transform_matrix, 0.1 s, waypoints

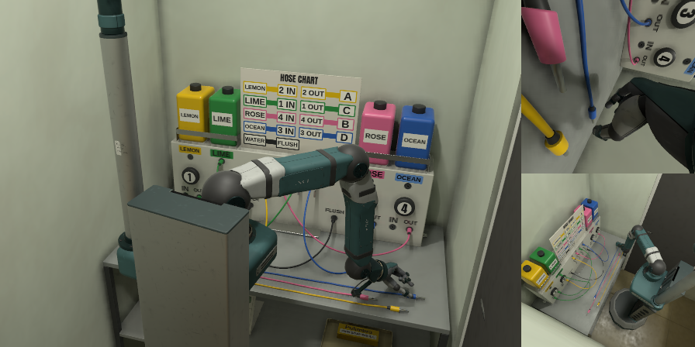R 521 -389 37, 14 -81 -57, 99 17 0, 27, tips 15 18 124, 15 76 126, 6 43 74. Base. Camera -816 -519 1072, 80 39 -45, 45 -89 1
matrix: -0.093 0.986 0.137 0.521 0.566 0.165 -0.808 -0.389 -0.820 0.003 -0.573 0.037; gripper: 0.027; thumb: 0.015 0.018 0.124; index: 0.015 0.076 0.126; middle: 0.006 0.043 0.074
base: 0.000 0.000 0.000

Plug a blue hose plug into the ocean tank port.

matrix: -0.092 0.987 0.136 0.520 0.571 0.164 -0.805 -0.390 -0.816 0.004 -0.578 0.018; gripper: 0.019; thumb: 0.016 0.023 0.124; index: 0.015 0.071 0.126
